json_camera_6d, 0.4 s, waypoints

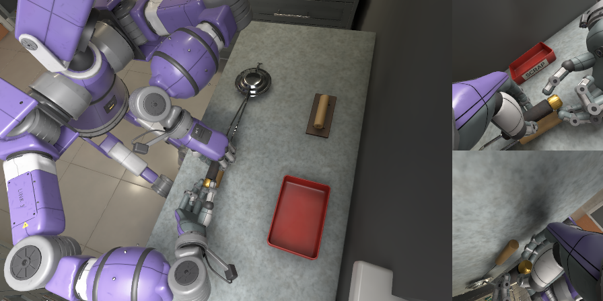R -45 86 608, 33 -87 37, -55 14 82, 29, tips 15 25 124, 24 68 125, 6 69 126, -10 40 66. L -24 33 623, 16 44 89, -93 -23 28, 19, tips 15 -28 124, 21 -62 125, 4 -62 125, -13 -61 121. Base. Camera 633, -16 -44 -89
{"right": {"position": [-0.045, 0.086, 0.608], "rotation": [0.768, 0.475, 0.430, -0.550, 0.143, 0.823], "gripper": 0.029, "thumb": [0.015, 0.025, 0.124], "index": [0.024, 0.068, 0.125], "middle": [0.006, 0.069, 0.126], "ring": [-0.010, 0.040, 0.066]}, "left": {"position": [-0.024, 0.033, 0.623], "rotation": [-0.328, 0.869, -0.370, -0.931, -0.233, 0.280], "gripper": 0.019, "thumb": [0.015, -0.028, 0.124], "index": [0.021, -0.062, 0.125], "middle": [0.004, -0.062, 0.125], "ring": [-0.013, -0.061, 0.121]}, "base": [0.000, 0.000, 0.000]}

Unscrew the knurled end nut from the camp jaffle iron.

{"right": {"position": [-0.045, 0.085, 0.608], "rotation": [0.528, 0.491, 0.693, -0.785, -0.029, 0.619], "gripper": 0.029, "thumb": [0.015, 0.024, 0.124], "index": [0.024, 0.069, 0.126], "middle": [0.006, 0.069, 0.125], "ring": [-0.010, 0.040, 0.066]}, "left": {"position": [-0.024, 0.032, 0.623], "rotation": [-0.325, 0.870, -0.370, -0.933, -0.229, 0.278], "gripper": 0.004, "thumb": [0.016, -0.042, 0.121], "index": [0.021, -0.056, 0.123], "middle": [0.004, -0.057, 0.124], "ring": [-0.013, -0.060, 0.120]}, "base": [0.000, 0.000, 0.000]}
